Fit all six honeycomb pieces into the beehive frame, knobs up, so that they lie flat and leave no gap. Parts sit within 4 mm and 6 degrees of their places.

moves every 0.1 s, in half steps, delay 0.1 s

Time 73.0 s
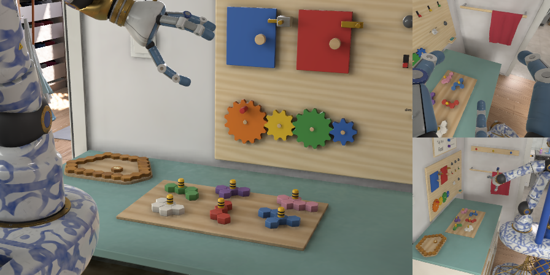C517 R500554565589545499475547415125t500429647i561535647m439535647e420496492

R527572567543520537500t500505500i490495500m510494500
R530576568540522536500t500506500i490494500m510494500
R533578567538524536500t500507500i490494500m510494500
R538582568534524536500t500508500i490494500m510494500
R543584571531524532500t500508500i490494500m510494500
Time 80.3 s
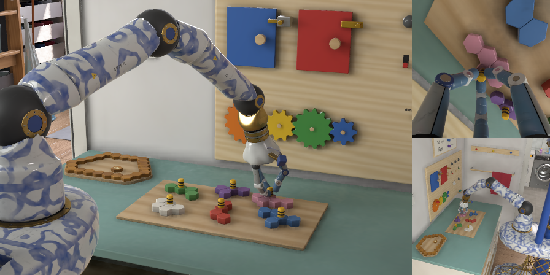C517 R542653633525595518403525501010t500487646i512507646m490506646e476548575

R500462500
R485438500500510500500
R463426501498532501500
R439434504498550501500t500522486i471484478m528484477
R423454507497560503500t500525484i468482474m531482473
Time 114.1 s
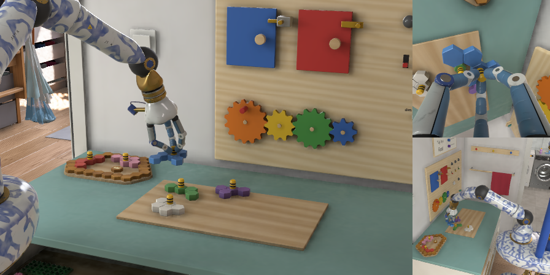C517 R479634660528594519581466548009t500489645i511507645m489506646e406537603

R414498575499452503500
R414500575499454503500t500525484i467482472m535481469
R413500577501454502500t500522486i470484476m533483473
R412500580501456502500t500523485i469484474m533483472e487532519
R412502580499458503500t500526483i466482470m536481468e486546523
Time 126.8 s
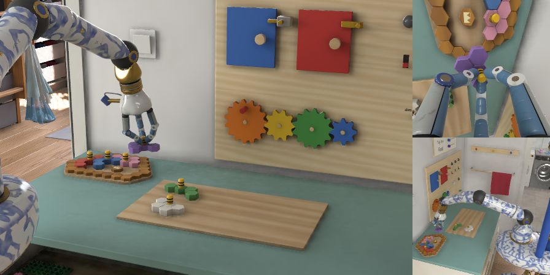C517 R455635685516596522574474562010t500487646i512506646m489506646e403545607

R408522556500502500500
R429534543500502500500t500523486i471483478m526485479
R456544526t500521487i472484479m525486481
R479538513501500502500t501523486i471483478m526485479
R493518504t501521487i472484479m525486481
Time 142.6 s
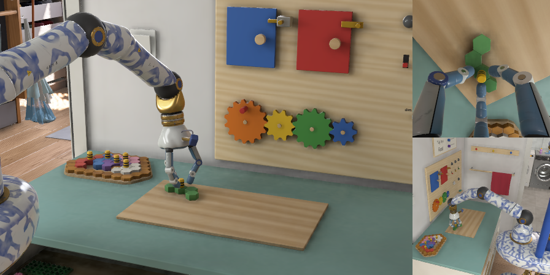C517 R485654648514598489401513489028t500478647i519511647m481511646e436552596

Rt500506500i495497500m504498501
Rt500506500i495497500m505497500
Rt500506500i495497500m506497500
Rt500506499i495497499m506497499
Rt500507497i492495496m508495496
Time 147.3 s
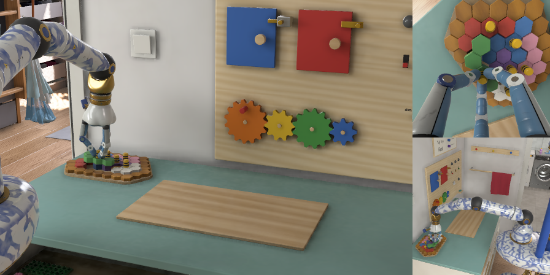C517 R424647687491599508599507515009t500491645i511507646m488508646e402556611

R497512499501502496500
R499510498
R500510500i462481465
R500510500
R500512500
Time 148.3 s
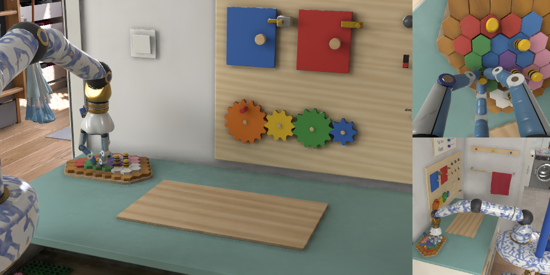C517 R424654687494599508599504514009t500491645i511507646m488508646e401559612

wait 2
R500502500t500514492i478489485m522488485
Rt500501500i499500500m501500500
Rt500499500i501500500m499500500
Rt500499500i501501500m499501500
R500502500t500499499i501501499m499501499
R500496500t500498499i501501499m499501499
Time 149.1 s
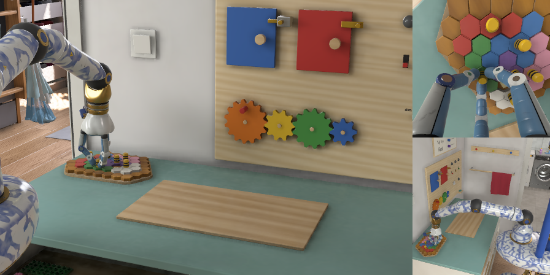C517 R424654687495599509599504514013t500488646i513508647m486509647e401559612

R500478500t500491500i506504500m494503500
R499454498502500499500t500491501m494503500
R500432492511502495500i504502500m496501500
R497422482525502492500m499500500
R492424469536502489500
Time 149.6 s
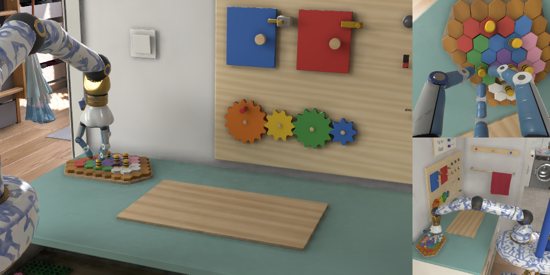C517 R424646687496599512599502513028t500479646i519511647m480512646e399551610

R489434457544502486500
R486448448548502485500
R488458441546502486500
R491466438541502485500
R492468440537502484500
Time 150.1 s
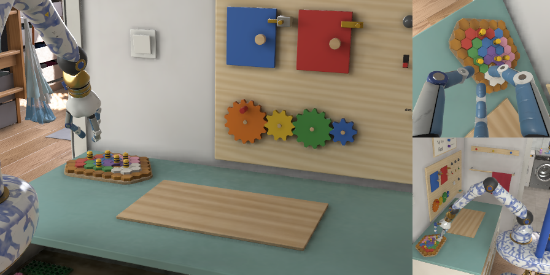C517 R421629677507586550599486509028t500478647i519511646m480511646e399518590

R490468449530500489500
R488472460523500493500
R491486478
R498498492504500501500
R500502500
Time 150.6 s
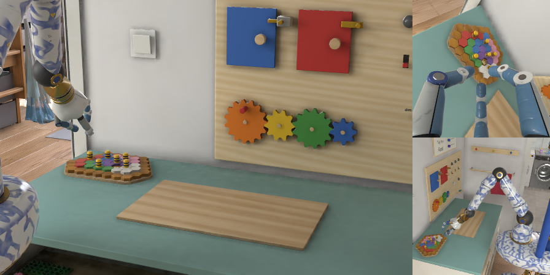C517 R419621665516571569597475503028t500478647i519511646m480511646e417511575

hold
hold
hold
hold
hold
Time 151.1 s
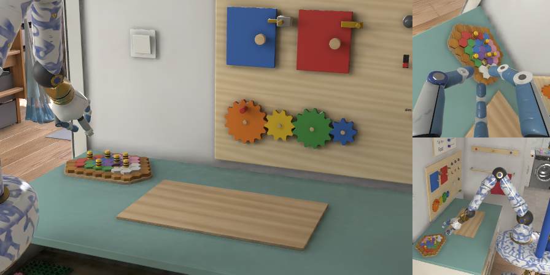C517 R419622665515571569597476504028t500478647i519511646m480511646e418511575

hold
hold
hold
hold
hold
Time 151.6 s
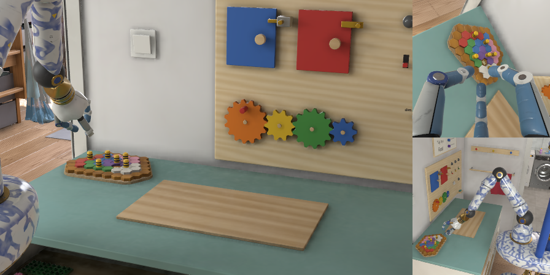C517 R419622665515571569597476504028t500478647i519511646m480511646e418511575

done
